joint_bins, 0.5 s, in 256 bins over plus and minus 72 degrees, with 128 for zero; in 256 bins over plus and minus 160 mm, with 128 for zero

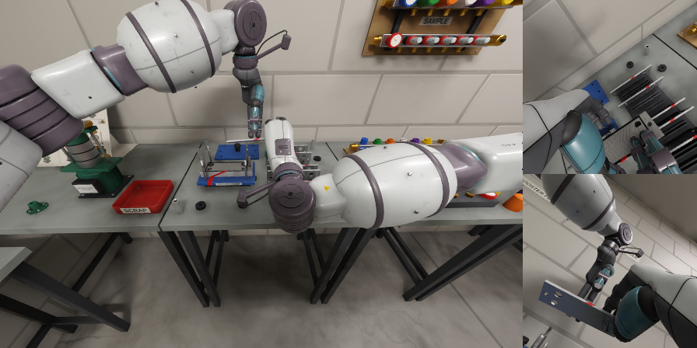R joints 131 40 -108 134 -22 -98 102, 739 -47 1003, 92 -1 -39, 39 -1 92, 0, tips 21 46 153, 30 65 154, 5 67 155. L joints 134 24 -78 82 90 -103 58, 777 5 1011, -53 1 -85, -85 1 53, 84, tips 21 -6 153, 30 -110 154, 6 -110 155. Torso joints 268. Base. Head -1 37. Camera 268 -2 1230, 79 -2 -61, -2 -100 0

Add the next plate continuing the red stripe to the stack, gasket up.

128 128 128 128 128 128 128 0 128 128 128 128 128 128 128 128 128 125 133 130 137 127 134 134 134 128 117 128 128 137 128 128 137 128 128 128 128 128 128 128
